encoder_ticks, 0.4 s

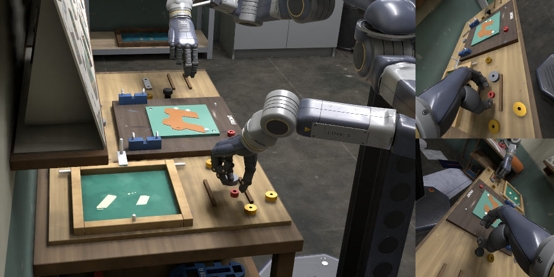R joints 69 72 -71 97 107 -93 -60, 403 -247 110, 0 0 -100, 2 100 0, 30, tips 15 25 124, 24 70 126, 6 69 125, -10 40 66, -22 39 59. L joints 84 79 -94 110 102 -60 -41, 395 250 47, 0 0 -100, -49 87 0, 29, tips 15 -24 124, 24 -69 125, 6 -69 125, -10 -40 66, -21 -39 59. Torso joints 506. Base. Camera 733 1335 727, -22 -86 -46, -97 22 5
2838,2869,1240,3153,3271,985,1363,30,15,25,124,24,70,126,6,69,125,-10,40,66,-22,39,59,3008,2947,978,3298,3207,1362,1577,29,15,-24,124,24,-69,125,6,-69,125,-10,-40,66,-21,-39,59,506,0,0,2048

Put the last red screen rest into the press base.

2839,2869,1240,3153,3271,985,1363,30,15,25,124,24,70,126,6,69,125,-10,40,66,-21,39,59,3015,2930,956,3297,3183,1373,1567,30,15,-24,124,24,-69,125,6,-69,125,-10,-40,66,-21,-39,59,506,0,0,2048
